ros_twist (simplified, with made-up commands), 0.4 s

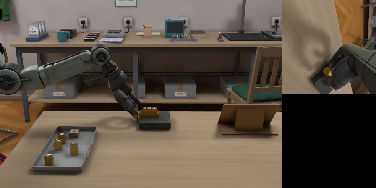R 761 103 44, 61 -47 -64, 0 81 -59, 19, tips 20 29 149, 20 83 150, 8 52 89, -13 48 80. Base. Camera 825 -1101 550, -3 94 -33, 100 3 -1

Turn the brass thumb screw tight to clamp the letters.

twist: {linear: {x: 0.000, y: 0.004, z: -0.001}, angular: {x: -0.54, y: -0.01, z: 0.00}}
gripper: {position: 0.019}
thumb: {thumb_x: 0.000, thumb_y: 0.000, thumb_z: 0.000}
index: {index_x: 0.000, index_y: 0.000, index_z: 0.000}
middle: {middle_x: 0.000, middle_y: 0.000, middle_z: 0.000}
ring: {ring_x: 0.000, ring_y: 0.000, ring_z: 0.000}
cmd_vel: {linear: {x: 0.000, y: 0.000}, angular: {z: 0.000}}
